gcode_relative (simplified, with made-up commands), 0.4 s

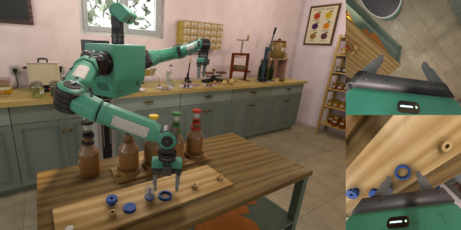R 618 -466 55, 0 0 -100, 90 44 0, 71. L 462 384 381, 0 0 -100, 0 100 0, 110. Base. Camera 929 -1141 578, -38 87 -30, 91 41 4

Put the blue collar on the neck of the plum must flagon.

T1 G91 G1 X-1.0 Y-0.3 Z-24.5
